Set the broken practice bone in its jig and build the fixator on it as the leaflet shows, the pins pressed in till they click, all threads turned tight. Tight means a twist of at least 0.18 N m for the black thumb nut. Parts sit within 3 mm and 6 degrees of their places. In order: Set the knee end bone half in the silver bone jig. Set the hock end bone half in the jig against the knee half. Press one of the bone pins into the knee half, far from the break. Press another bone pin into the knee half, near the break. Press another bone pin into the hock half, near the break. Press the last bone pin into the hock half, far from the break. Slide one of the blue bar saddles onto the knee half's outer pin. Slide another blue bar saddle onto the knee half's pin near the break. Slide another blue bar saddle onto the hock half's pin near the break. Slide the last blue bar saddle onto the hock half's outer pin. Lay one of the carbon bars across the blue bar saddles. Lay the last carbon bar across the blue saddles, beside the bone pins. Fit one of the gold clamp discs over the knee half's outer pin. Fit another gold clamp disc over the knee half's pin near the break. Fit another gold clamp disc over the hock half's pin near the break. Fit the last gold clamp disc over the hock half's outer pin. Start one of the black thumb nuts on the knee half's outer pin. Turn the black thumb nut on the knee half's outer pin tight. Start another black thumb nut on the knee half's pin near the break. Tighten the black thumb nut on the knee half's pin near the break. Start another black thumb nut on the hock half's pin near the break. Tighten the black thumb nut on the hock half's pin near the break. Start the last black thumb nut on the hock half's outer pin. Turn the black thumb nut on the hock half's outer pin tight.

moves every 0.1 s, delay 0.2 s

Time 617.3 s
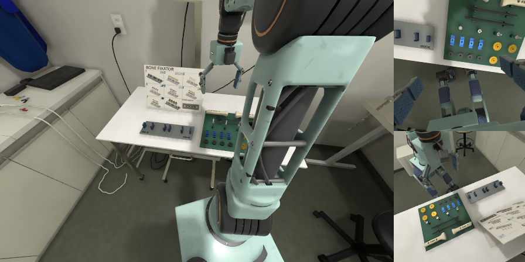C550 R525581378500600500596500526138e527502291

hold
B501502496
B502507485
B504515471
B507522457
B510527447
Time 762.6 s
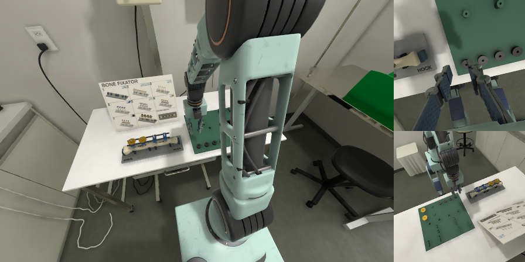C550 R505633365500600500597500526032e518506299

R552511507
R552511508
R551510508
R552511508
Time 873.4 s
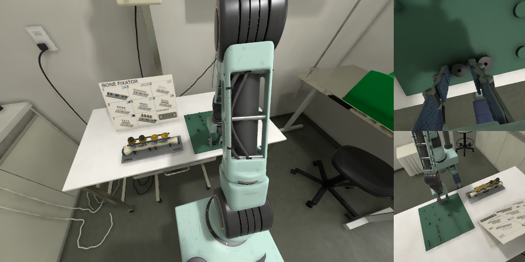C550 R527657363500600500597500526039e520514315

hold
hold
hold
hold
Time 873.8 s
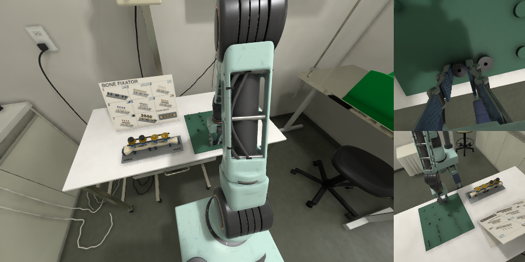C550 R527657363500600500597500526027e520514316

hold
R500487500
R499472500
R495460500
R488456500
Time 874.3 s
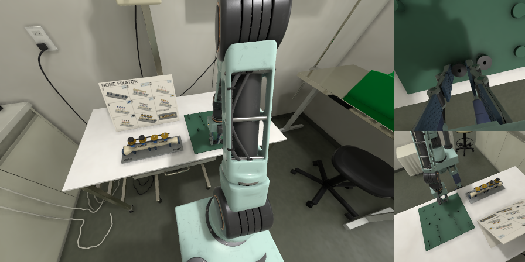C550 R527651363500600500597500526027e520511311

R476458499
R464466497
R455478496
R450488496
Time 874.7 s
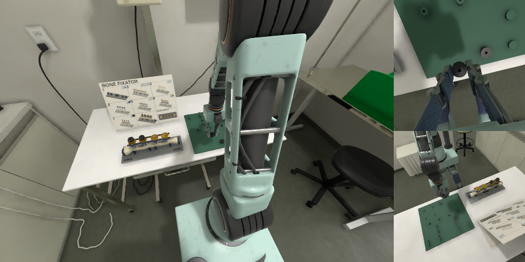C550 R517634363501600500597499526027e519505297

R448493496
R448494497
R449494496
R448494496
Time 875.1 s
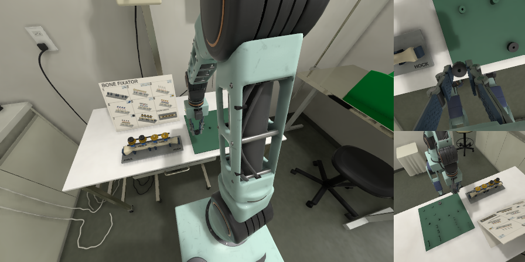C550 R495629361501600500597499526027e513505295

R449494496
R449494496
R449494496
R448494496
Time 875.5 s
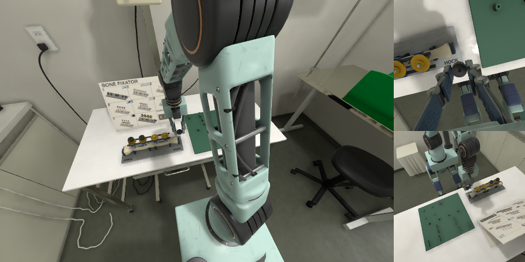C550 R472626359501600500597499526027e506506296

R450494496
R452495496
R464500497
R476506498
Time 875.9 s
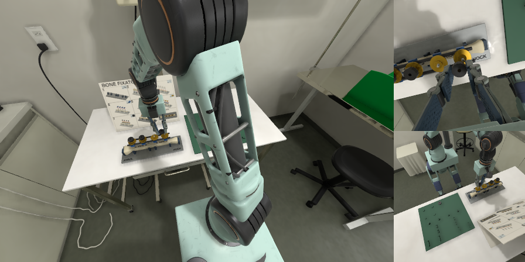C550 R451624357501600500597499526027e498510298

R489508500
R497506500
R500503500
hold
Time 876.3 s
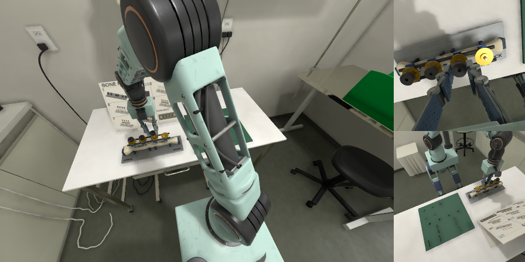C550 R444627356501600500597499526027e494512300

hold
hold
R500502500
R500505500
R500506499
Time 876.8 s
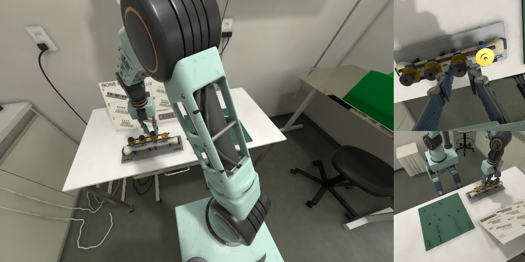C550 R444627356501600500597499526027e494512300

R500505499
R500505500
R500505500
R500504500
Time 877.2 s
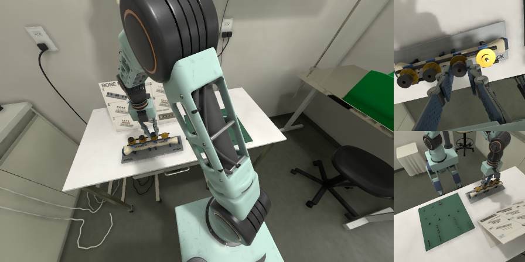C550 R444629356501600500597499526027e493513301

R500500500
hold
hold
hold
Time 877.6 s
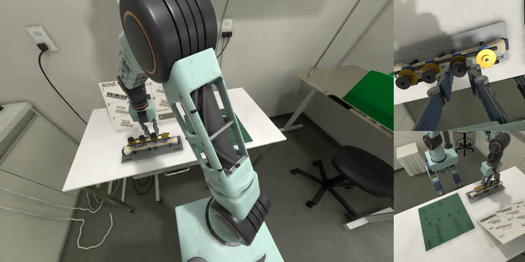C550 R444630356501600500597499526027e493513301

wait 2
R499500500500522500500
R499501500501545500500
R499501500501553500500
R500501500501553500500
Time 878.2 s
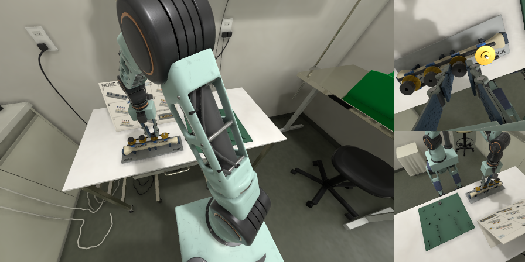C550 R444630356501600500600499493027e491513300

R500501500500553500500
R500501500500554500500
R500501500501553500500
R500501500501553500500
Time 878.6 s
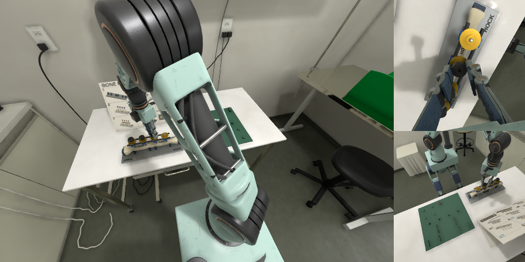C550 R444630356501600499556499417027e487514296

R500501500501553500500
R500500500500554500500
R500500500500554500500
R500500500501554500500
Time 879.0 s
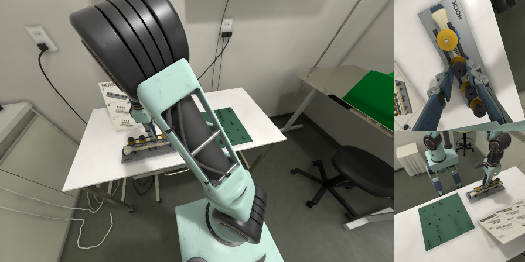C550 R444630356500600499490499401027e483515293

R500500500501552499500
R500500500501549500500e485506488
R500500500500531500500
R500500500500512500510e491504494
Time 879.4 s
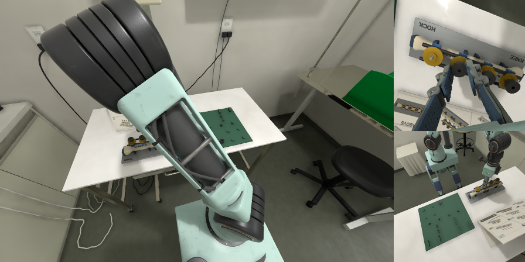C550 R444630356500600499422500437027e478517288

R500500500500503500509
Re494503496
R501500500500500499500
hold
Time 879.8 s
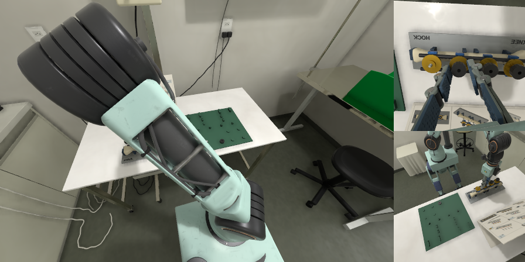C550 R444630356500600499416500446036e475518286

hold
hold
hold
R500501500500479500500
R500501500499457500500
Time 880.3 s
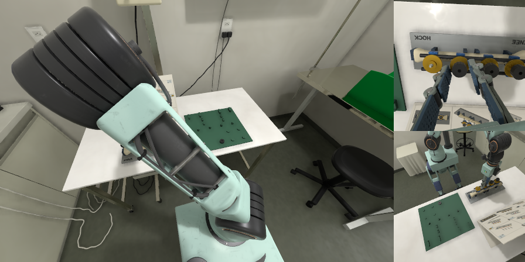C550 R444630356501600499416500446036e474518286

R500500501499449500500
R500499500499448500500
R500499500499447500500
R500500500499449500500
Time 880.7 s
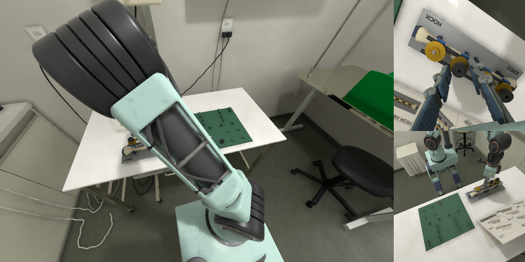C550 R444630356501600499471500404036e479516290

R500500500499449501500
R500500500499449501500
R501500500500449500500
R500500500500448500500
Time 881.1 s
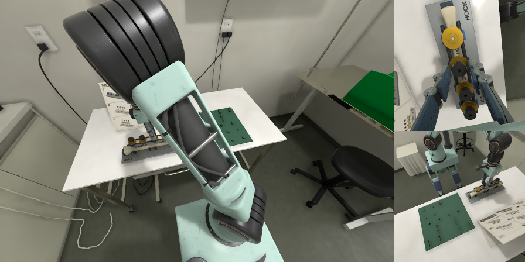C550 R444630356501600499547499412036e484515294

R500500500499448500500
R500500500499449500500
R500500500499448500500
R500500500499448500500
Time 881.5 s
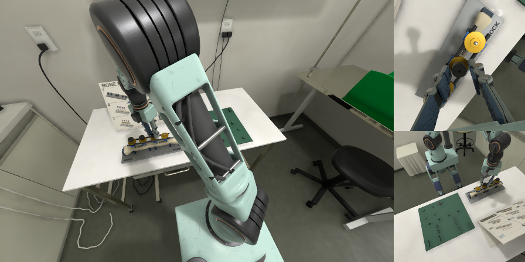C550 R444630356501600500595499470036e488514297

R500500500500448500500
R500500500500448500500
R500500500499449500500
R500500500499449500500
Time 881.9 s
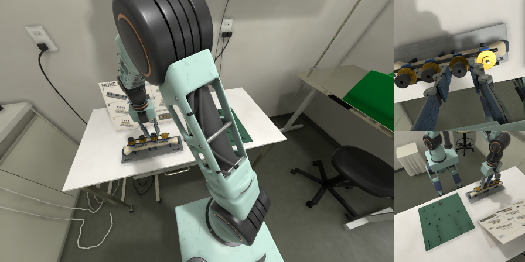C550 R444630356501600500588499547036e492513301

R500500500499448500500e506500505
R500500500500448500500
R500501500500447500500
R501500500499448500500
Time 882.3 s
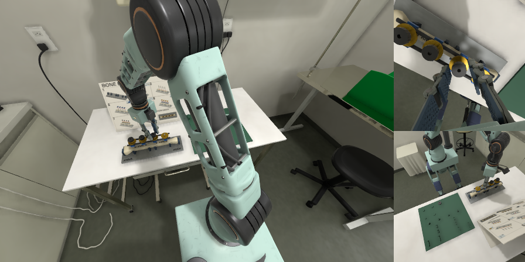C550 R444630356501600500530500595036e496513303

R500500500499448500500
R499500500500448500500
R500500500500448500500
R500500500499448500500
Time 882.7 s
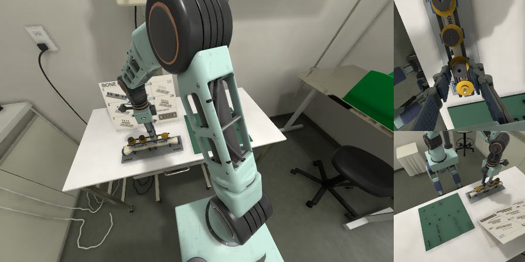C550 R444630356501600500454500589036e499513307

R500500500499449500500
R500500500500448500500
R500500500500448500500
R500500500499448500500
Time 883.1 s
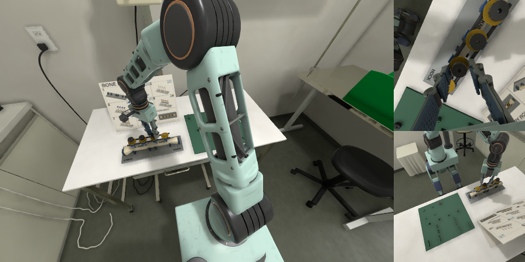C550 R444630356501600500405501530036e503514311

R500500500499448500500
R500500500500452500489
R500500500500469501500
R500500500500488500500
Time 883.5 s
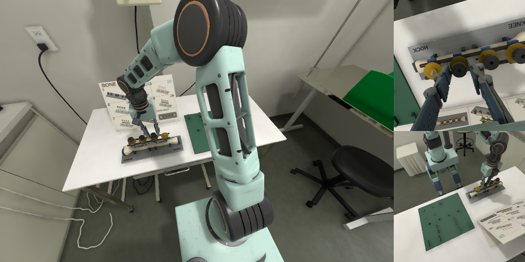C550 R444630356501600500410501456036e507516315

R500501500500498500500
hold
hold
hold
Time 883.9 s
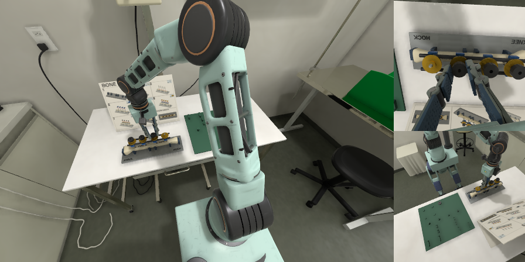C550 R444630356501600500416500446028e508516316

hold
R500501500500522500500
R500501500500544500500
R500501500500551500500
R500501500500552500500
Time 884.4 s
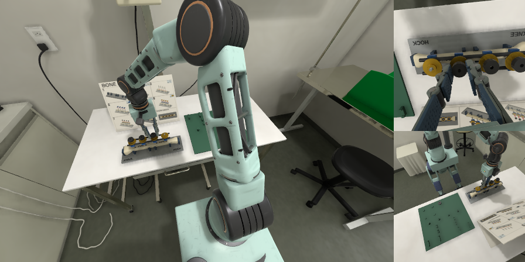C550 R444630356500600500403500476028e506515314

R500501500500552500500
R500501500500552500500
R500501500501552499500
R500501500501552499500e487498488
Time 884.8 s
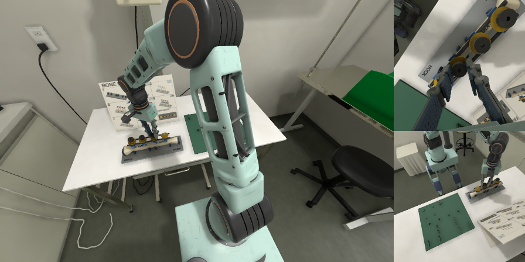C550 R444630356500600500414500551028e503514310

R500501500500551500500
R500501500500551500500
R500501500500551500500
R500501500501552500500
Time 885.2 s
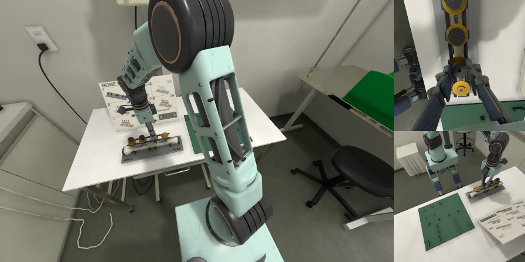C550 R444630356500600500475500597028e498513306

R500501500500552500500
R500501500500552500500
R500501500500551499500
R500501500500552499500
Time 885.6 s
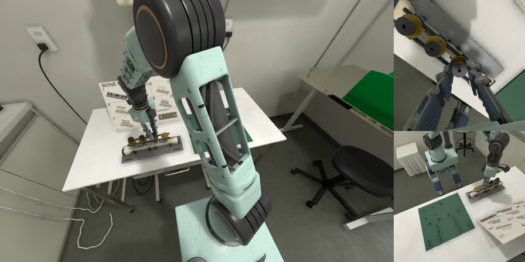C550 R444630356500600500551500586028e495513303

R500501500501553500500
R500501500501552500500
R500501500501552500500
R500501500500549500500
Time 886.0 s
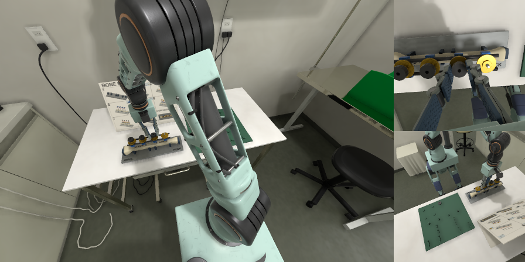C550 R444630356501600500597499525028e491513300

R500501500500537500500
R500501500500525500500
R500500500501518500500
R500500500501517500500
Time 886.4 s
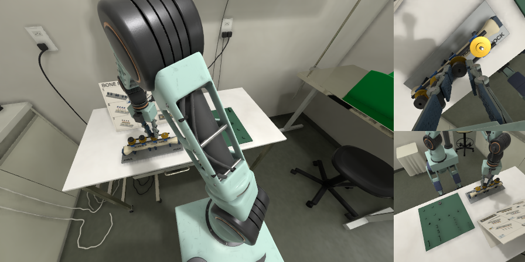C550 R444630356501600499595499468028e488514297

R500501500500517500500
R500501500500519500500
R500501500500531500500
R500500500500545500500
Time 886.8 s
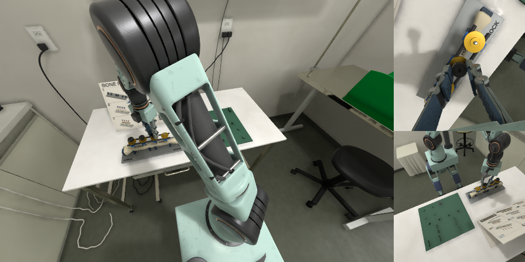C550 R444630356501600500583499444028e487514296

R500500500501551500500
R500500499501552499500
R500500499501552500500
R500501500501552500500e486504489
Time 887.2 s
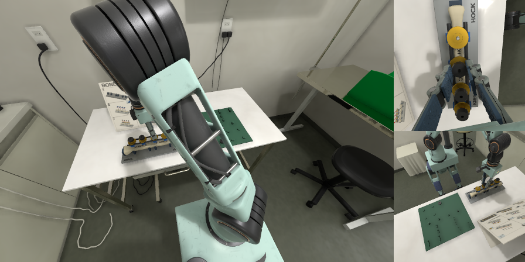C550 R444630356501600500517499401028e483515293

R500500500500552500500
R500500500500552500500
R500500500501552500500
R500500500501549500500e485508488
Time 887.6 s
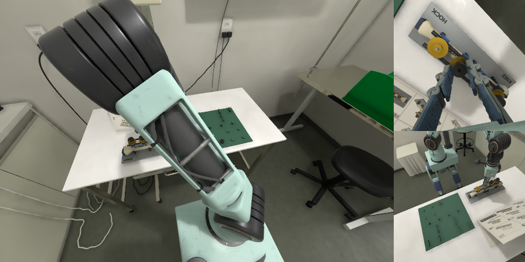C550 R444630356500600499451499413028e478517289

R500500500501531500500
R500500500500512499508e491506493
R500500500500503499500
hold
